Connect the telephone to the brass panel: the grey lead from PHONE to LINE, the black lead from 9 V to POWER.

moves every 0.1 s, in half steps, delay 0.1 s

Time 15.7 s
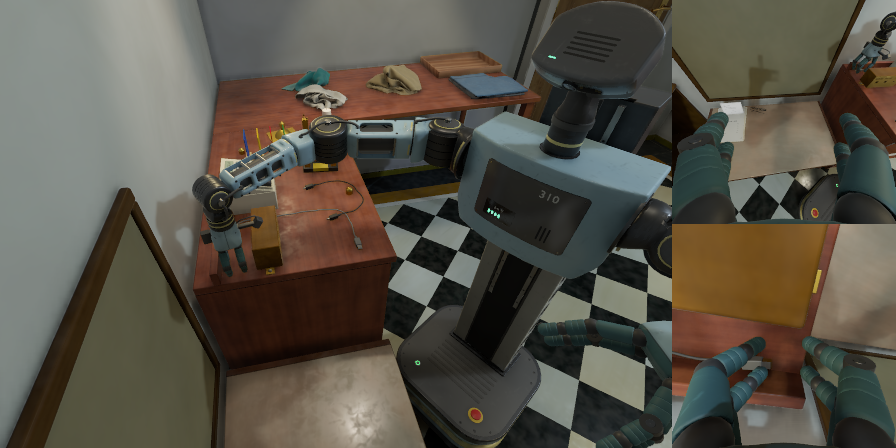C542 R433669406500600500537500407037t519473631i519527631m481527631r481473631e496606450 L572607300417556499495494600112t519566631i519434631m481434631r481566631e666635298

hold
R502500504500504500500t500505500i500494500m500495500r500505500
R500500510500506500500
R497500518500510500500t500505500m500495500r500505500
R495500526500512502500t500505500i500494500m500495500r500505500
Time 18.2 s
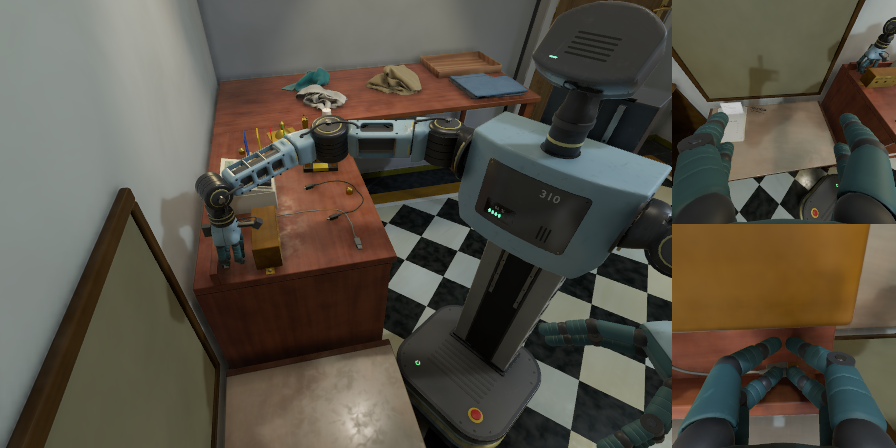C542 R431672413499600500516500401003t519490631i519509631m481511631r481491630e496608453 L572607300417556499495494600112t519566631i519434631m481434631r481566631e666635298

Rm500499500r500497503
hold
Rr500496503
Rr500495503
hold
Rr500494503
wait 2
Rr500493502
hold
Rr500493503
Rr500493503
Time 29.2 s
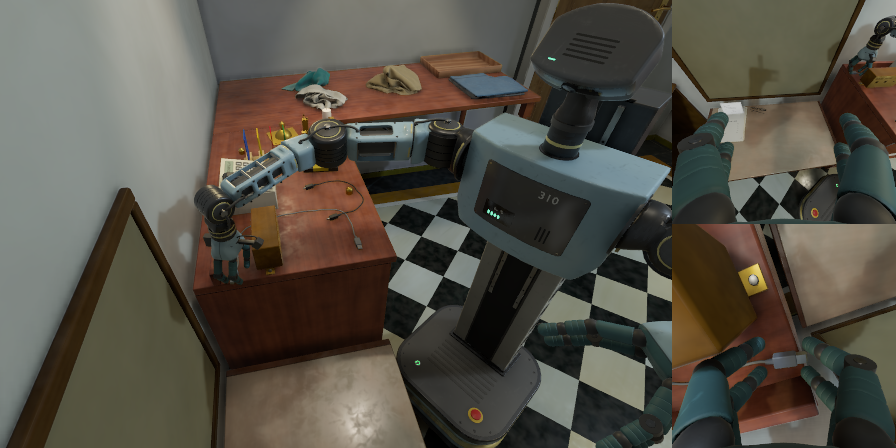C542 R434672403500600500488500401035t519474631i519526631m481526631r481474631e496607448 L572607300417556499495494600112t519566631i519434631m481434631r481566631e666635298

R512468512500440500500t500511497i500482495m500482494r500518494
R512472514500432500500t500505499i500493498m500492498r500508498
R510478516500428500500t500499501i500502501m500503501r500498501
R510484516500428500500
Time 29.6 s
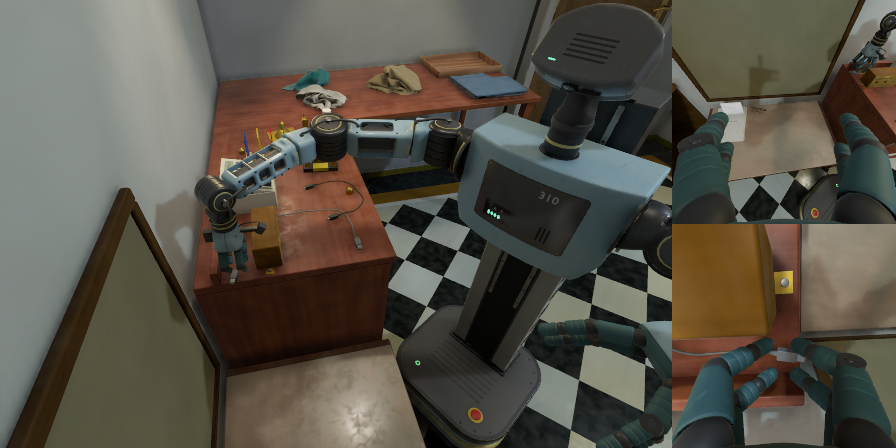C542 R435667404499600500520500402016t519482629i519515629m481514628r481485628e496605451 L572607300417556499495494600112t519566631i519434631m481434631r481566631e666635298

R510488514500432498500
R508494512500440500500
R506496508500458500500
hold
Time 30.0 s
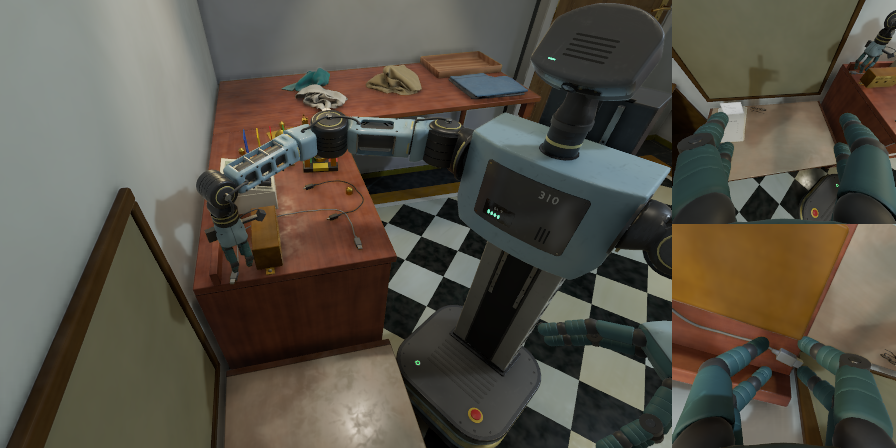C542 R436666407500600499555500416029t519477631i519522631m481523631r481478631e496605454 L572607300417556499495494600112t519566631i519434631m481434631r481566631e666635298

hold
hold
hold
R500510498504496500500t500498500i500503500m500502500r500497500
R500520494510492500500
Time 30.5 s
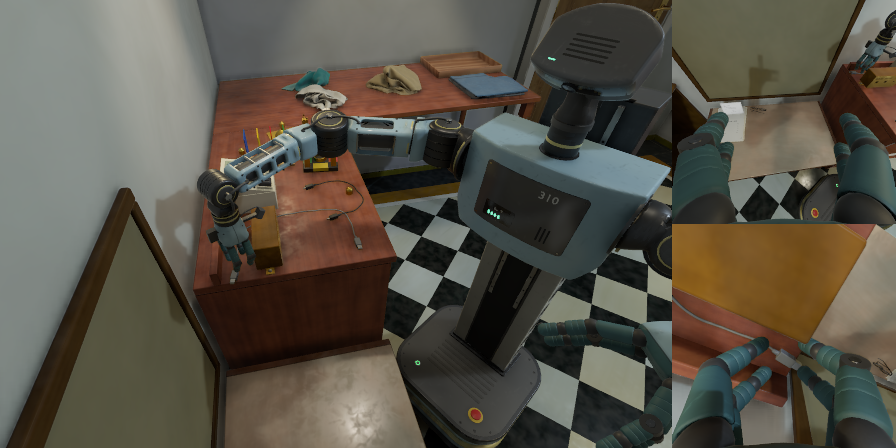C542 R436665407500600499560500420029t519477631i519523631m481523631r481478631e496605455 L572607300417556499495494600112t519566631i519434631m481434631r481566631e666635298

R498530490514490500500i500502500r500498500
R498532488516488500500
R498532488516488500500
R500526490514490500500
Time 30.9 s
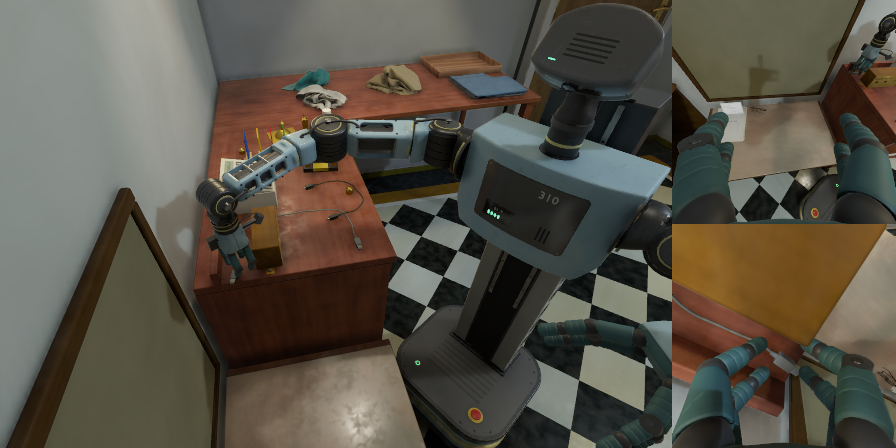C542 R436670406500600506564505423034t519475631i519525631m481525631r481475631e496606450 L572607300417556499495494600112t519566631i519434631m481434631r481566631e666635298

R500520494510492500500
R502514496508494500500t500502500i500498500m500498500r500501500
R502508502506490500500t500501500i500499500m500499500
R504502504506484498500i500498500
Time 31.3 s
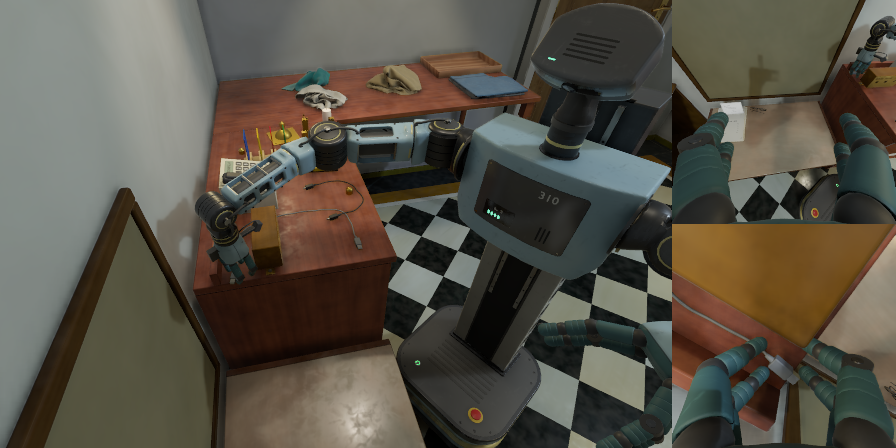C542 R436674404499599512567510427033t519475631i519525631m481525631r481475631e495608445 L572607300417556499495494600112t519566631i519434631m481434631r481566631e666635298

R506498508504478498500t500505498i500493498m500493498r500507498
R508496508504476496500t500510497i500485496m500485496r500515496
R508496510504478494500t500503500i500497500m500497500r500504500
R508498508504482490500t500505499i500491498m500492498r500508498
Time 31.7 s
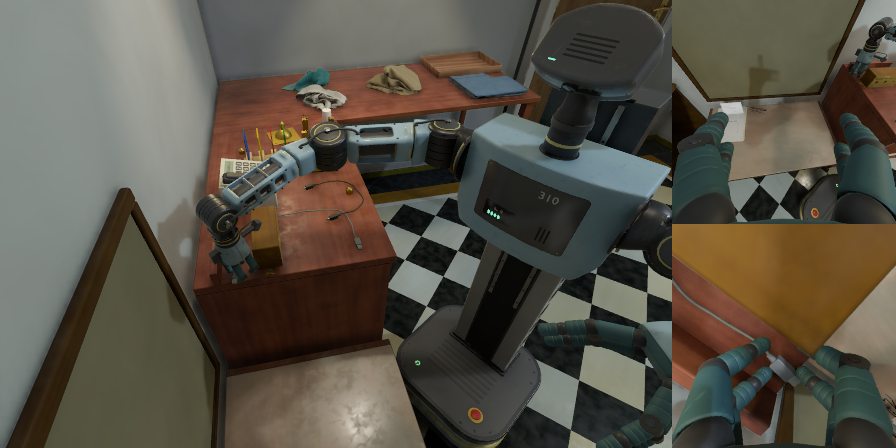C542 R436674405499599515575511435021t519481630i519518630m481519630r481481630e495608445 L572607300417556499495494600112t519566631i519434631m481434631r481566631e666635298

R504498504500490490500t500511496i500482492m500481492r500518492
R502500502496498490500t500515493i500478488m500477488r500523489
R500500502494504492500t500517491i500474484m500470482r500530483
R502500502494506494500t500510495i500485491m500473484r500527485
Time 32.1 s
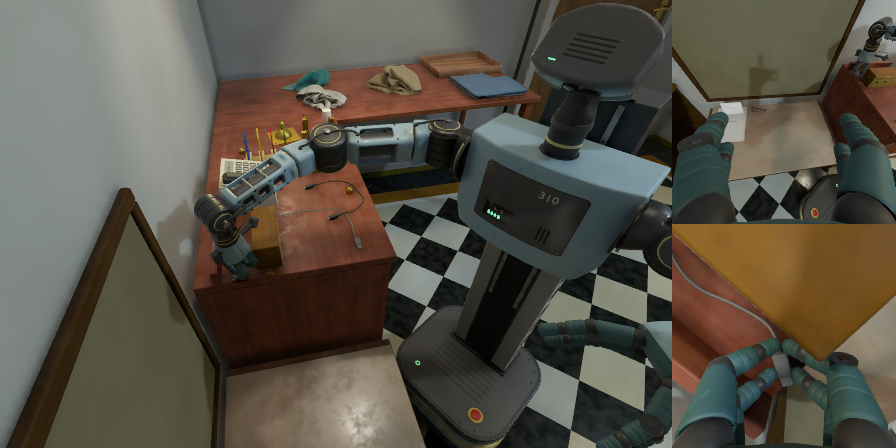C542 R437674406503599516580507440000t519491627i519503625m481514629r481486629e496608443 L572607300417556499495494600112t519566631i519434631m481434631r481566631e666635298

R502500502t500503499i500494497m500481491r500518491
Rt500497501i500504501m500490496r500509496
R502500500t500490503i500513505m500499500r500499500
Rt500488503i500516505m500504501r500495501
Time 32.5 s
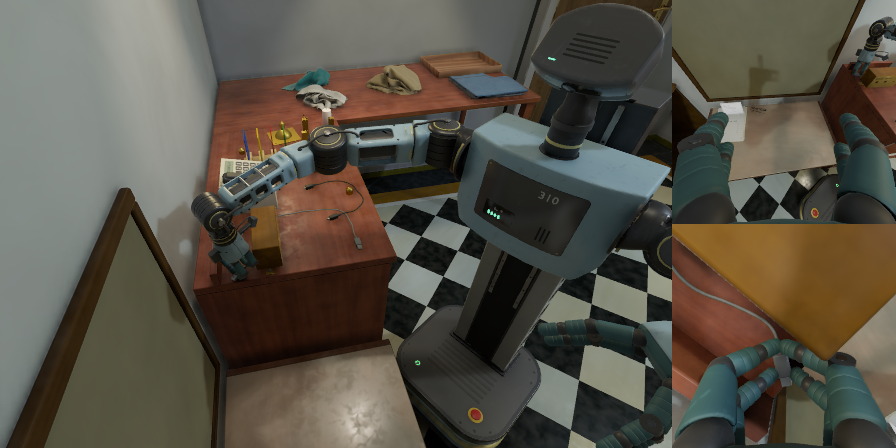C542 R437674406506599514579504438000t519490627i519503624m481514629r481486629e496609442 L572607300417556499495494600112t519566631i519434631m481434631r481566631e666635298

Rt500495502i500507503m500497499r500503499
Rt500511496i500486493m500481491r500520491
Rt500523488i500469480m500467479r500533480
Rt500522489i500470480m500467478r500533479
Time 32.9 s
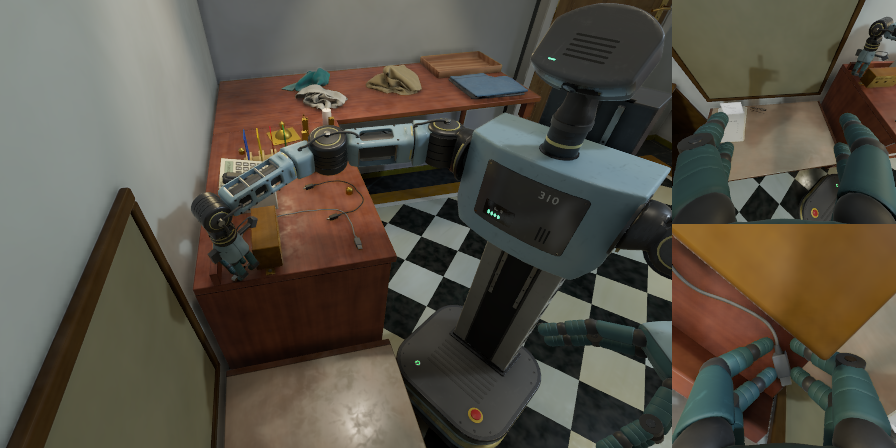C542 R437674406506599514579504438011t519484629i519511628m481514629r481485629e496609442 L572607300417556499495494600112t519566631i519434631m481434631r481566631e666635298

Rt500513493i500481487
Rt500507497i500489493m500474485r500526485
Rt500501500i500497499m500482492r500518492
Rt500495502i500506502m500491496r500509496
Rt500489504i500514506m500501500r500499501
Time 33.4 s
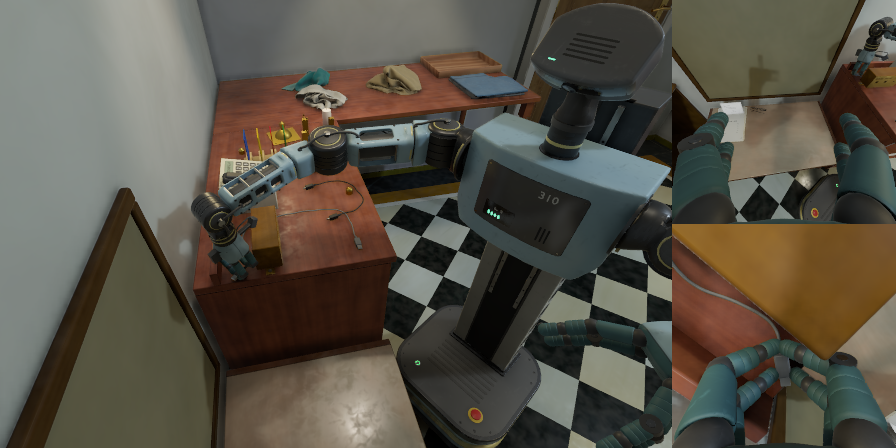C542 R437674406506599514579504438000t519491626i519502623m481513629r481486628e496609442 L572607300417556499495494600112t519566631i519434631m481434631r481566631e666635298

Rt500488504i500517506m500504501r500495501
Rt500501499i500499499m500488495r500511495
Rt500517492i500477487m500472485r500527485
Rt500524487i500467478m500466477r500534478
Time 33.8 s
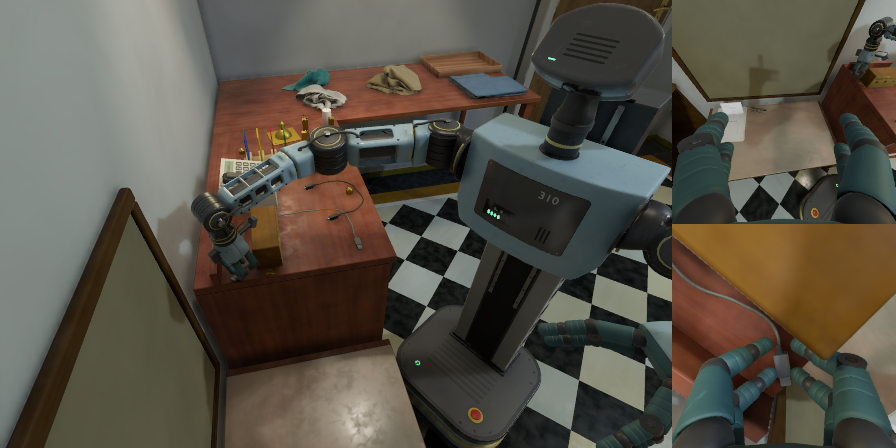C542 R437674406506599514579504438012t519484628i519512627m481514629r481486628e496609442 L572607300417556499495494600112t519566631i519434631m481434631r481566631e666635298

Rt500517491i500476484m500468478r500533479
Rt500510495i500486491m500471482r500530482
Rt500504499i500494497m500479489r500522489
Rt500498501i500502501m500487494r500514494
Rt500492504i500511505m500496499r500504499
Rt500487505i500519507m500505502r500495502
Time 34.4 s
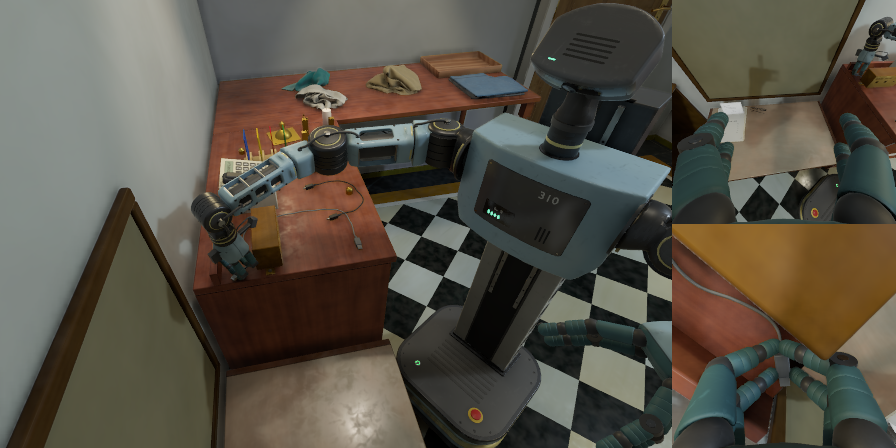C542 R437674406506599514579504438000t519490626i519503623m481513628r481486628e496609442 L572607300417556499495494600112t519566631i519434631m481434631r481566631e666635298

Rt500494502i500510504m500497499r500503499
Rt500510495i500487493m500480490r500520490
Rt500524487i500468479m500466478r500534478
Rt500521489i500470480m500467478r500533478
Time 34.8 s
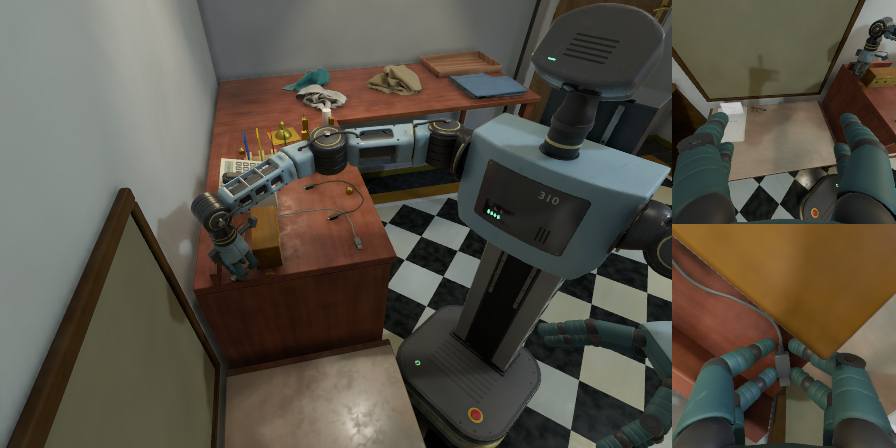C542 R437674406506599514579504438003t519488627i519507625m481513629r481486628e496609442 L572607300417556499495494600112t519566631i519434631m481434631r481566631e666635298

Rt500512494i500482488
Rt500506498i500490495m500474485r500526486
Rt500500501i500498499m500482491r500518491
Rt500494502i500507503m500491496r500509496
Rt500489504i500515506m500501500r500499500
Rt500488505i500518507m500505502r500495502
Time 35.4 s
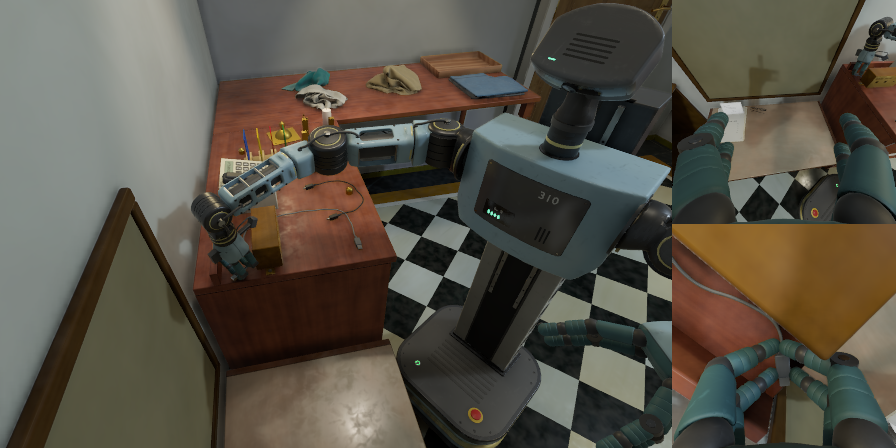C542 R437674406506599514579504438000t519488627i519505624m481513629r481486628e496609442 L572607300417556499495494600112t519566631i519434631m481434631r481566631e666635298

Rt500502500i500499500m500489496r500511496
Rt500518492i500477487m500473485r500528486
Rt500526486i500465477m500465476r500536477
Rt500518490i500474483m500466477
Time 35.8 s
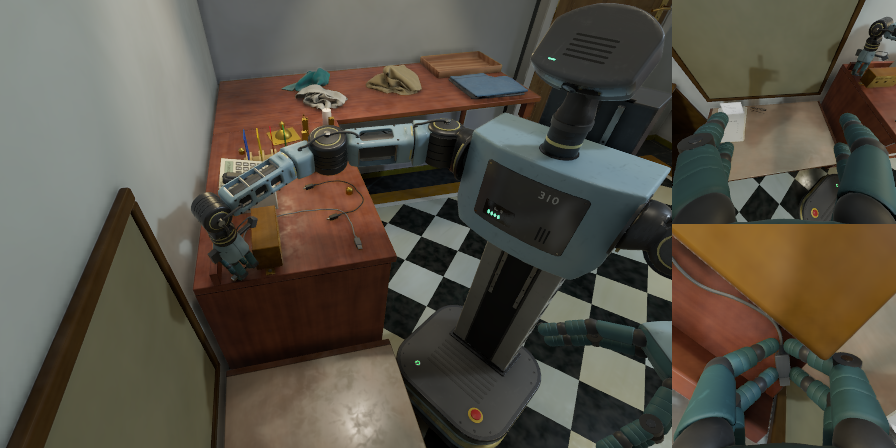C542 R437674406506599514579504438000t519491626i519503623m481513629r481487629e496609442 L572607300417556499495494600112t519566631i519434631m481434631r481566631e666635298

Rt500511494i500485490m500469480r500531481
Rt500505498i500493496m500477487r500523488
Rt500499501i500501501m500485493r500515493
Rt500493503i500510505m500494498r500506498
Rt500487505i500518507m500503501r500496501
Rt500494503i500509504m500496499r500504499
Rt500510496i500487493m500479490r500521490
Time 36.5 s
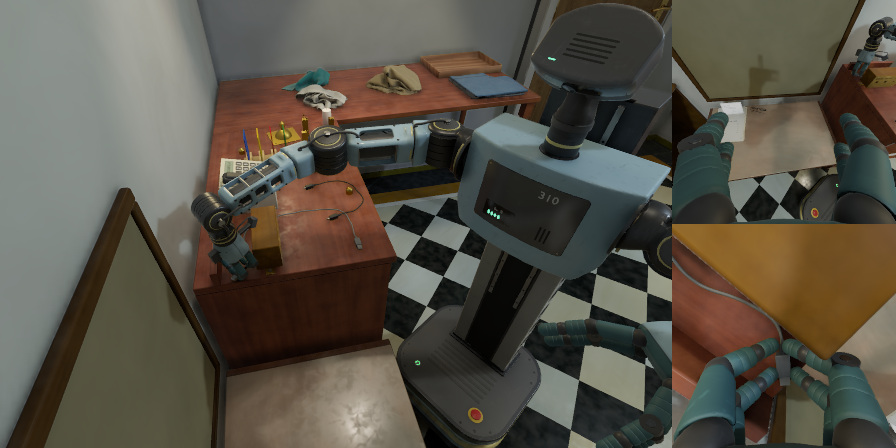C542 R437674406506599514579504438008t519485629i519509626m481514629r481485629e496609442 L572607300417556499495494600112t519566631i519434631m481434631r481566631e666635298

Rt500524487i500468479m500466478r500535478
Rt500522487i500470479m500466476r500534477
Rt500511493i500484489m500469479r500531480
Rt500505498i500493496m500477487r500523487
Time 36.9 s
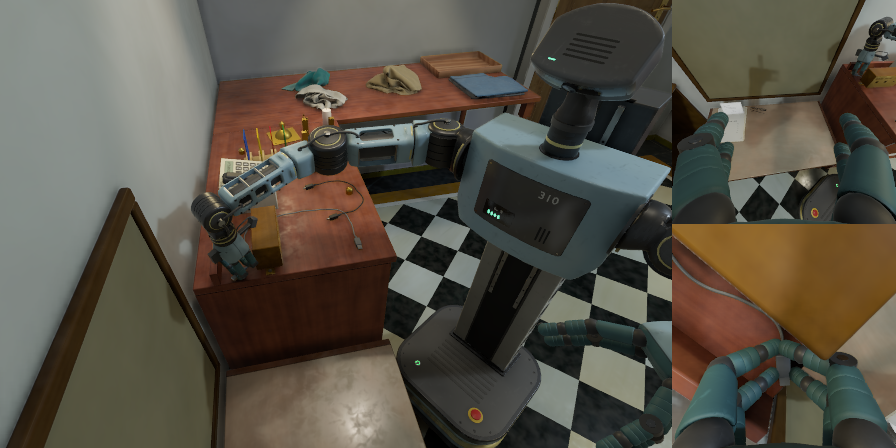C542 R437674406506599514579504438000t519492625i519501622m481513629r481487629e496609442 L572607300417556499495494600112t519566631i519434631m481434631r481566631e666635298

Rt500499501i500501501m500485493r500515493
Rt500493503i500510505m500494498r500506498
Rt500487505i500518507m500503501r500496501
Rt500494502i500509504m500496498r500504498
Rt500510495i500487493m500479489r500521489
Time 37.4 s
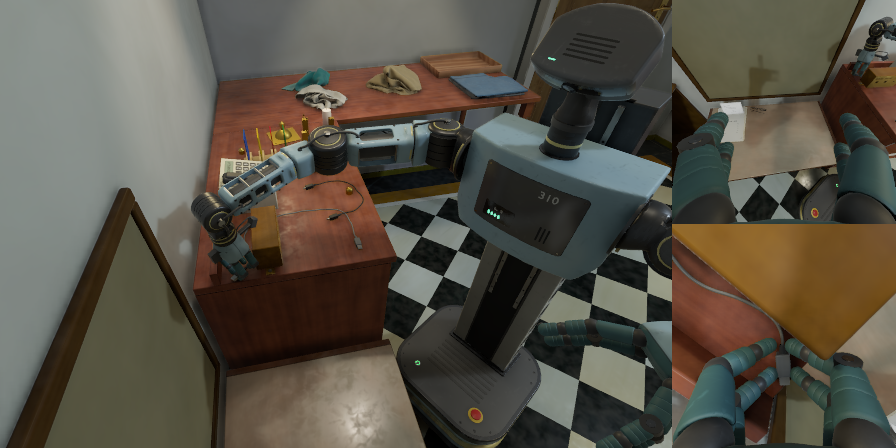C542 R437674406506599514579504438014t519482630i519512627m481515629r481485630e496609442 L572607300417556499495494600112t519566631i519434631m481434631r481566631e666635298

Rt500524487i500468479m500466478r500535478
Rt500522488i500470479m500466477r500534477
Rt500511494i500484489m500469480r500531480
Rt500505498i500493496m500477487r500523487
Rt500499501i500501501m500485493r500515493
Rt500492504i500510505m500494498r500505498
Rt500487505i500517507m500503501r500496501
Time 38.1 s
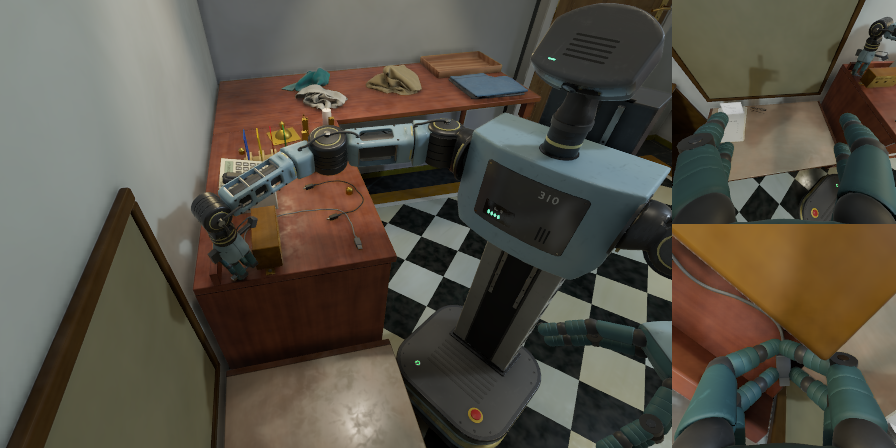C542 R437674406506599514579504438000t519491626i519503623m481513629r481487629e496609442 L572607300417556499495494600112t519566631i519434631m481434631r481566631e666635298

Rt500494502i500508504m500496499r500504499
Rt500510495i500487493m500479490r500521490
Rt500524487i500468479m500466478r500535478
Rt500522488i500470479m500466476r500534477
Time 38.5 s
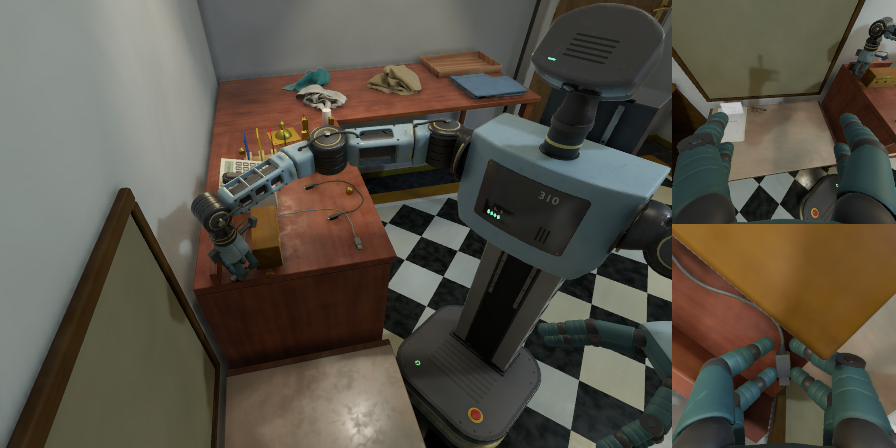C542 R437674406506599514579504438010t519485628i519511627m481513629r481486629e496609442 L572607300417556499495494600112t519566631i519434631m481434631r481566631e666635298

Rt500513493i500481487m500467477
Rt500509496i500488492m500472483r500529483
Rt500503499i500496497m500479489r500521489
Rt500497502i500504502m500488495r500512495
Rt500491504i500513505m500497499r500503499
Rt500487505i500517507m500503501r500497501
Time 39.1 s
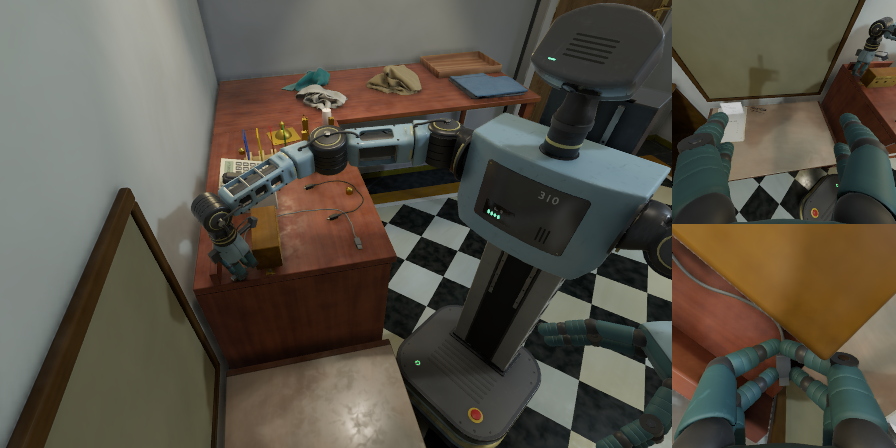C542 R437674406506599514579504438000t519490627i519504623m481513629r481486629e496609442 L572607300417556499495494600112t519566631i519434631m481434631r481566631e666635298

Rt500494502i500509504m500498499r500503499
Rt500510495i500486493m500481490r500520490
Rt500524488i500468480m500467479r500534479
Rt500523488i500469479m500466477r500534477
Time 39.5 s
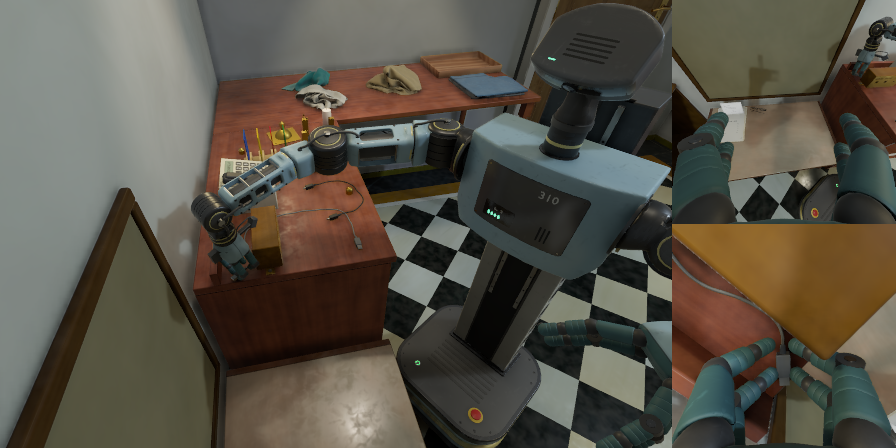C542 R437674406506599514579504438003t519488627i519507625m481513629r481487629e496609442 L572607300417556499495494600112t519566631i519434631m481434631r481566631e666635298

Rt500512494i500483489m500468480r500531480
Rt500505498i500492496m500476487r500524487
Rt500499501i500500501m500484493r500516493
Rt500493503i500509504m500493498r500506498
Rt500488505i500517507m500503501r500497501
Rt500493503i500511504m500497499r500502499
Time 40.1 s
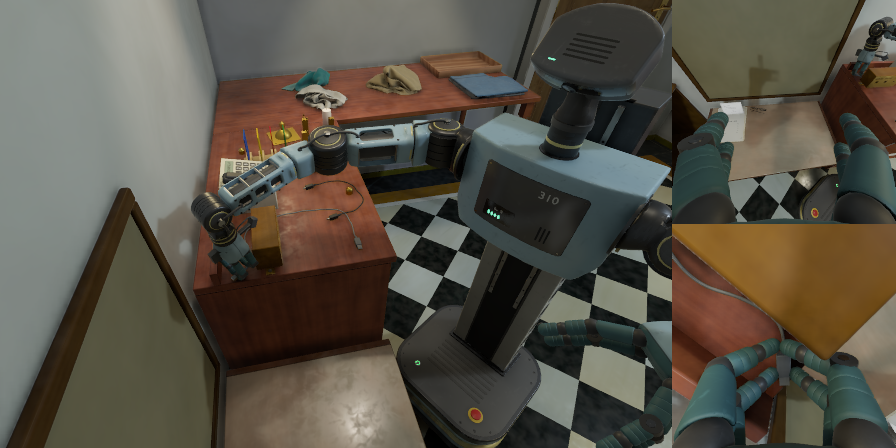C542 R437674406506599514579504438002t519487627i519506625m481514629r481486629e496609442 L572607300417556499495494600112t519566631i519434631m481434631r481566631e666635298

Rt500508496i500490494m500481490r500519490
Rt500523488i500470480m500467479r500534479
Rt500522487i500469479m500466477r500535477
Rt500512494i500483489m500469480r500532480
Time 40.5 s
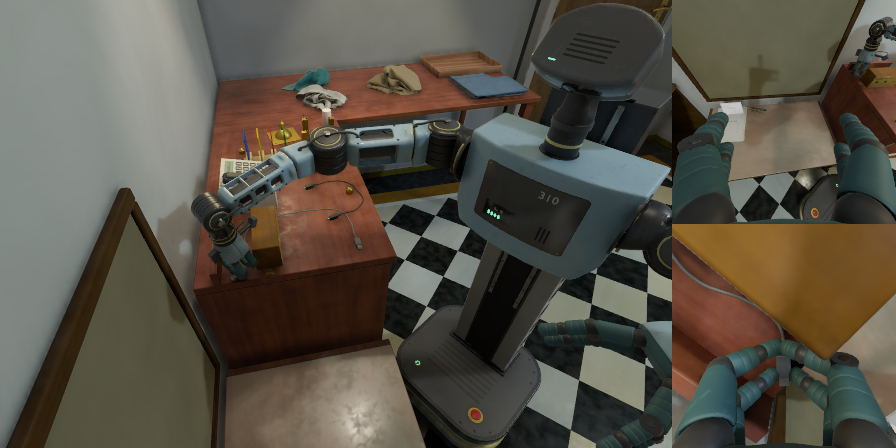C542 R437674406506599514579504438000t519492625i519502622m481513628r481487628e496609442 L572607300417556499495494600112t519566631i519434631m481434631r481566631e666635298

Rt500505498i500492496m500476487r500524487
Rt500499501i500501501m500484493r500515493
Rt500493503i500509505m500493498r500506498
Rt500487505i500518507m500503501r500497501
Rt500490503i500514505m500501500r500499500
Rt500506497i500493496m500484492r500516493
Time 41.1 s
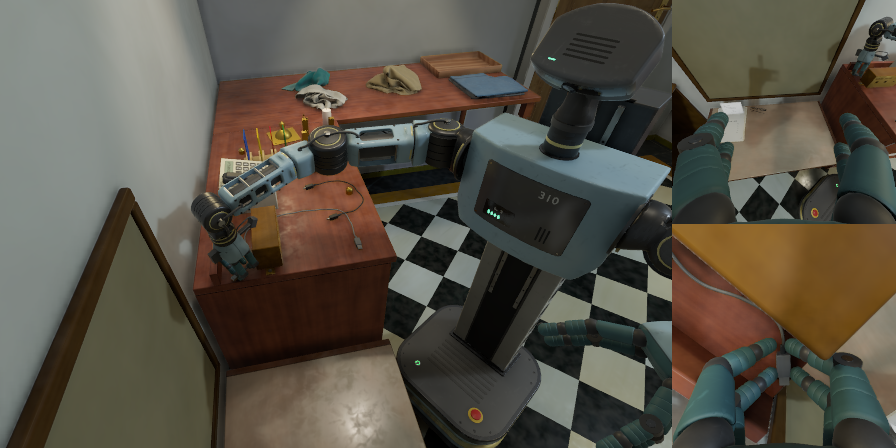C542 R437674406506599514579504438013t519482630i519512627m481515629r481485629e496609442 L572607300417556499495494600112t519566631i519434631m481434631r481566631e666635298

Rt500522489i500472482m500469481r500531481
Rt500525487i500467478m500465477r500535477
Rt500515492i500478486
Rt500509495i500487492m500471482r500529482
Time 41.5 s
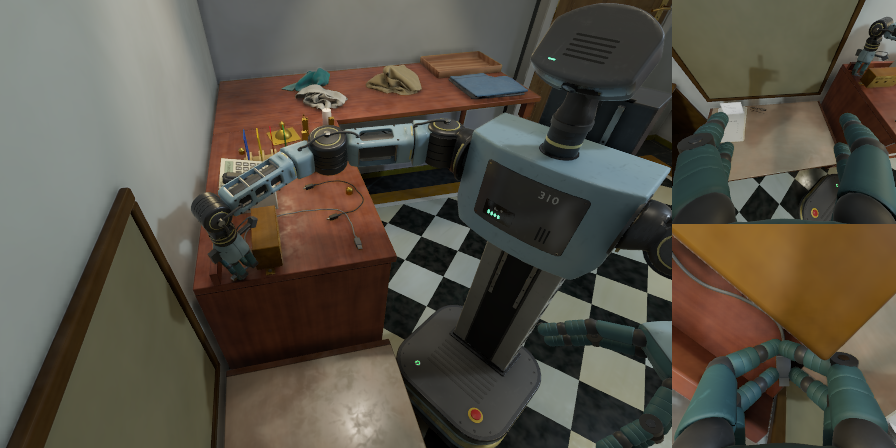C542 R437674406506599514579504438000t519491625i519501622m481512628r481487628e496609442 L572607300417556499495494600112t519566631i519434631m481434631r481566631e666635298

Rt500503499i500495498m500479489r500522489
Rt500497502i500503502m500487495r500513495
Rt500491504i500512505m500496499r500504499
Rt500488505i500518507m500503501r500497501
Rt500497501i500505502m500492497r500508497
Rt500513494i500483491m500476488r500524488
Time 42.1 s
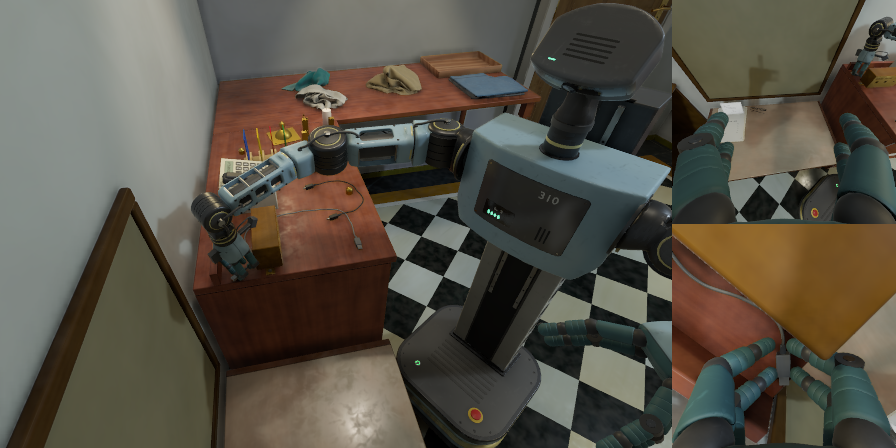C542 R437674406506599514579504438015t519482630i519513627m481514629r481485630e496609442 L572607300417556499495494600112t519566631i519434631m481434631r481566631e666635298

Rt500525486i500467478m500465476r500536476
Rt500520489i500472481m500466477r500534477
Rt500510495i500486491m500471481r500530481
Rt500504498i500495497m500479488r500522488
Rt500497502i500503502m500487494r500513494
Rt500491504i500512506m500496499r500504499
Rt500488505i500518507m500503501r500497501
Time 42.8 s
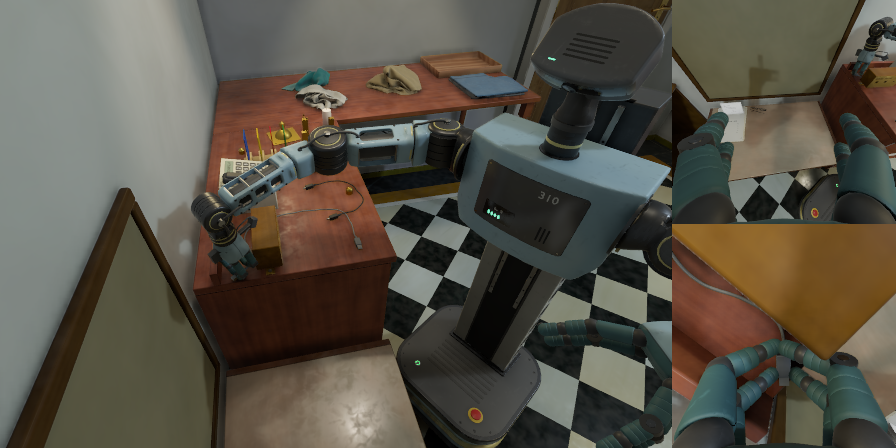C542 R437674406506599514579504438000t519490626i519502622m481513629r481486629e496609442 L572607300417556499495494600112t519566631i519434631m481434631r481566631e666635298

Rt500497501i500505502m500493497r500508497
Rt500513493i500483490m500476487r500524487
Rt500525486i500467478m500465476r500536476
Rt500520489i500472481m500466477r500534477
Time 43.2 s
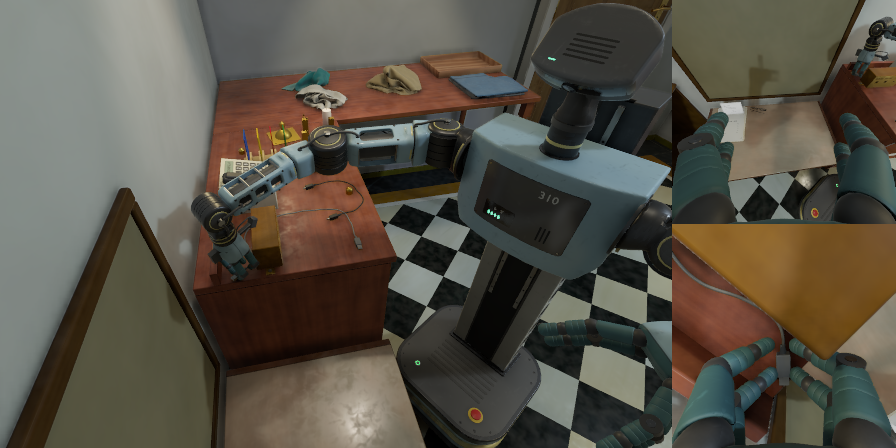C542 R437674406506599514579504438007t519486628i519509626m481513629r481486629e496609442 L572607300417556499495494600112t519566631i519434631m481434631r481566631e666635298

Rt500510496i500486492m500471482r500530482
Rt500504499i500494498m500479489r500522489
Rt500498502i500503502m500487494r500513494
Rt500492504i500511505m500496499r500504499
Rt500488504i500517506m500503501r500497501
Rt500497501i500505502m500493497r500508497
Rt500513493i500483490m500476487r500524487
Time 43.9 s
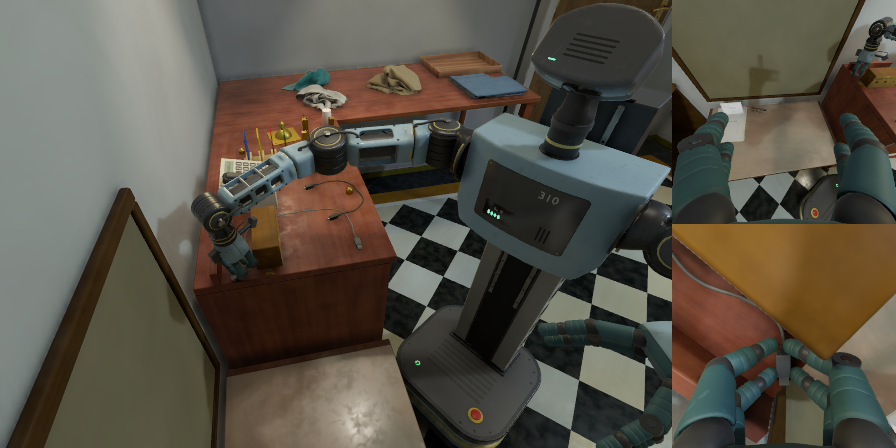C542 R437674406506599514579504438009t519484629i519510627m481514629r481485630e496609442 L572607300417556499495494600112t519566631i519434631m481434631r481566631e666635298

Rt500524486i500467478m500465476r500536476
Rt500520489i500472481m500466477r500534477
Rt500510495i500486491m500471482r500530482
Rt500503499i500494497m500479489r500522489
Rt500497502i500503502m500487494r500513494
Rt500491504i500511505m500496499r500504499
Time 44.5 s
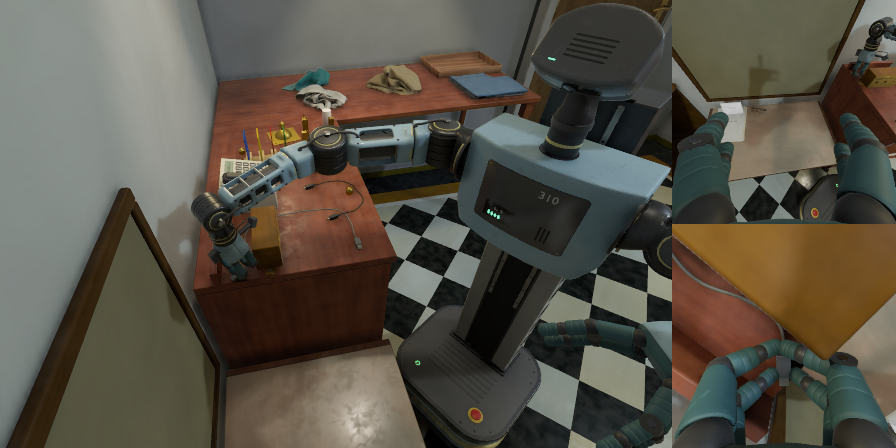C542 R437674406506599514579504438000t519491626i519502623m481513629r481487629e496609442 L572607300417556499495494600112t519566631i519434631m481434631r481566631e666635298

Rt500488505i500517507m500503501r500497501
Rt500497501i500505502m500493497r500508497
Rt500513493i500483490m500476487r500524487
Rt500525486i500467477m500465476r500536476
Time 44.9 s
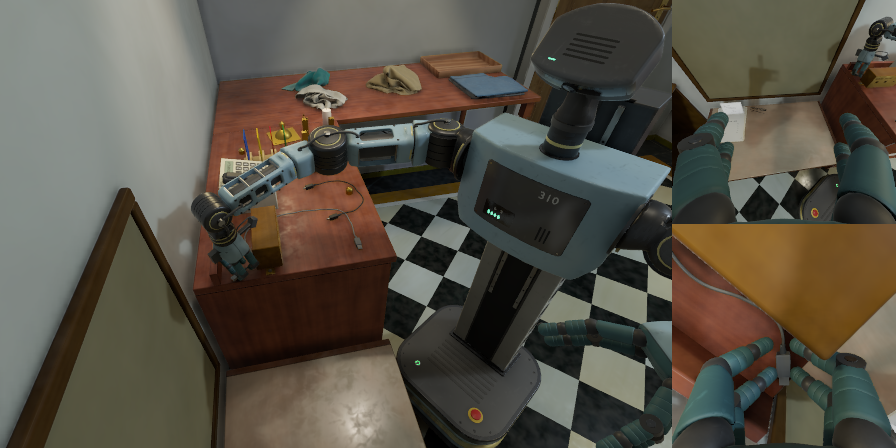C542 R437674406506599514579504438013t519483629i519513627m481514629r481486629e496609442 L572607300417556499495494600112t519566631i519434631m481434631r481566631e666635298

Rt500520489i500472481m500466477r500534477
Rt500510495i500486491m500471482r500530482
Rt500504499i500495498m500479489r500522489
Rt500498502i500503502m500487494r500513494
Rt500492504i500511505m500496499r500504499
Rt500488505i500517507m500504502r500497501
Rt500497501i500505502m500493497r500508497
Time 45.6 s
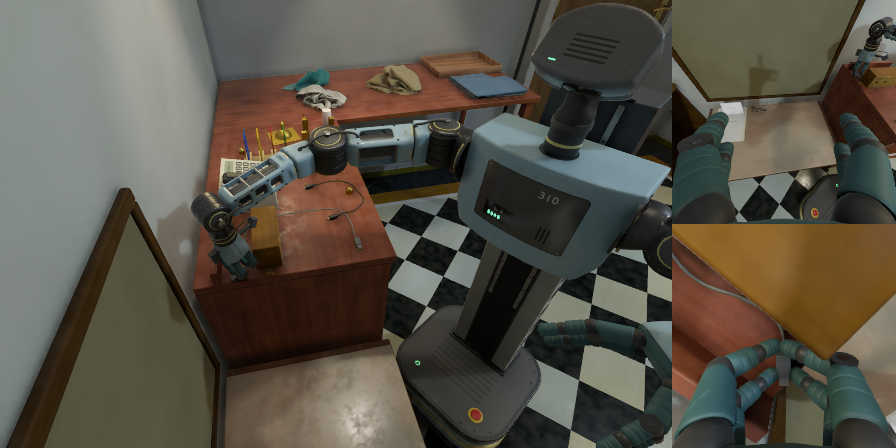C542 R437674406506599514579504438000t519489627i519505624m481513629r481486629e496609442 L572607300417556499495494600112t519566631i519434631m481434631r481566631e666635298

Rt500513493i500483490m500476487r500524487
Rt500525486i500467478m500465476r500536476
Rt500520489i500473481m500466477r500534477
Rt500510495i500486491m500471482r500529482
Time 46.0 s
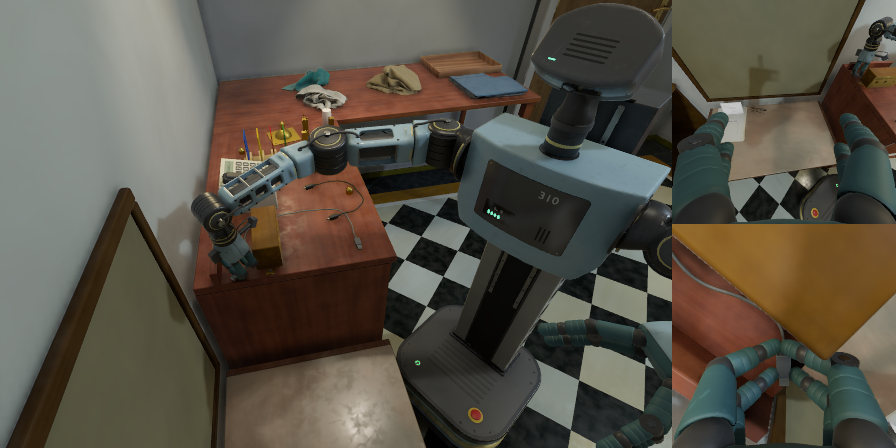C542 R437674406506599514579504438000t519492625i519502622m481513629r481487629e496609442 L572607300417556499495494600112t519566631i519434631m481434631r481566631e666635298

Rt500504499i500494497m500478489r500522489
Rt500497501i500503501m500487494r500513494
Rt500491504i500511505m500496499r500504499
Rt500488505i500517507m500503501r500497501
Rt500497501i500505502m500492497r500507497
Rt500513494i500483491m500476488r500524488
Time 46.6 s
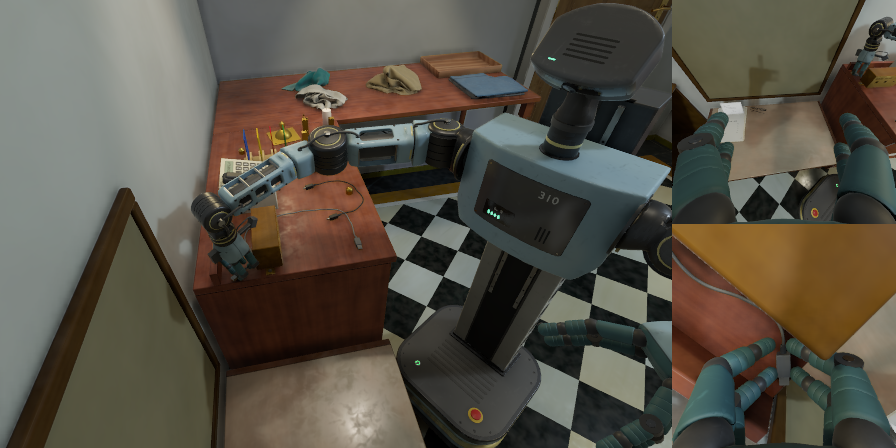C542 R437674406506599514579504438015t519482630i519513628m481515629r481485630e496609442 L572607300417556499495494600112t519566631i519434631m481434631r481566631e666635298

Rt500525486i500467478m500465476r500536476
Rt500520489i500472481m500466477r500534477
Rt500511494i500484490m500469480r500531480
Rt500505498i500493496m500477487r500523487
Rt500499501i500501501m500485493r500515493
Rt500493503i500510504m500494498r500506498
